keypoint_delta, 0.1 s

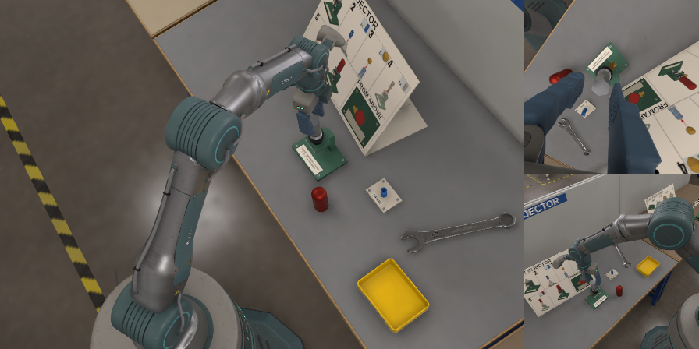R -95 1472 829, 0 100 0, 47 0 88, 44. Base. Camera 1680, -14 90 41, 99 16 0

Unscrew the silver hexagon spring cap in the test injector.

R499521499502501504497501496 B500500500
